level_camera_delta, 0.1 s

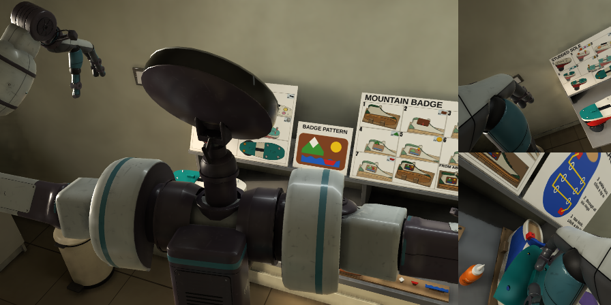R 685 1030 908, 16 97 -16, 75 -1 66, 14, tips 25 34 134, 26 80 136, 9 56 79. L -478 534 1241, 0 100 0, -24 0 -97, 119, tips 21 14 152, 30 -130 154, 6 -130 154. Base. Camera 1216, -6 56 83, 99 10 0

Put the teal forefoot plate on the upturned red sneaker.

R441495529499509501486t501510496i502490496m500500500 L500500500 B500500500
